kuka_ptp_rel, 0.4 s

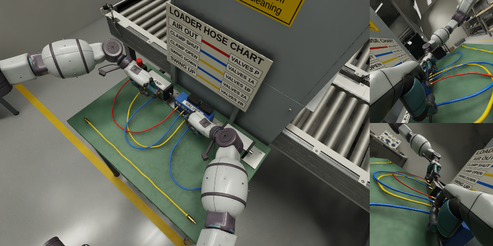R joints 86 32 -67 64 121 -52 -73, 878 -66 891, 13 39 -91, 19 89 41, 0, tips 24 50 133, 28 64 135, 9 56 78. L joints 92 41 -73 67 132 -57 -80, 856 156 939, 12 -38 -91, -11 91 -40, 8, tips 24 -38 133, 26 -79 135, 8 -54 93. Torso joints 470. Base. Camera 461 -324 1746, 42 29 -86, 65 -76 6

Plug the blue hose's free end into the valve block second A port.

R: PTP_REL {A1 0.21, A2 -0.46, A3 0.07, A4 -0.70, A5 -0.04, A6 -0.25, A7 -0.11}
R: SET_thumb({thumb_x 0.5, thumb_y 5.0, thumb_z -3.6})
R: SET_index({index_x 0.5, index_y -4.3, index_z -3.2})
L: PTP_REL {A1 -0.02, A2 -0.02, A3 0.02, A4 -0.08, A5 0.03, A6 -0.04, A7 -0.05}
